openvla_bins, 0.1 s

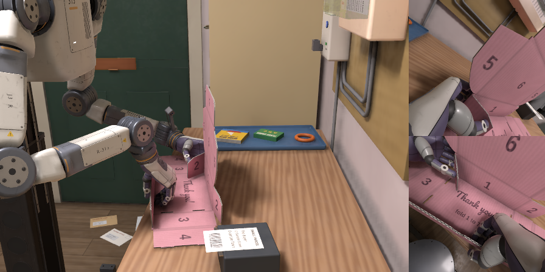R -139 165 1162, -33 82 47, 94 24 24, 14, tips 15 29 125, 21 59 124, 4 57 122, -12 57 119, -28 65 110. L -14 75 1293, 9 52 -85, -100 5 -8, 44, tips 15 -16 124, 21 -73 125, 5 -76 125, -12 -72 122, -27 -77 109. Base. Camera 1331, -2 -94 -34

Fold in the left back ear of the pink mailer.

128 128 128 128 128 128 64 128 128 128 128 129 128 128 129 128 128 129 128 128 128 128 127 126 133 128 128 128 109 128 128 128 128 128 128 128 128 128 128 128 128 128 129 128 128 128 128
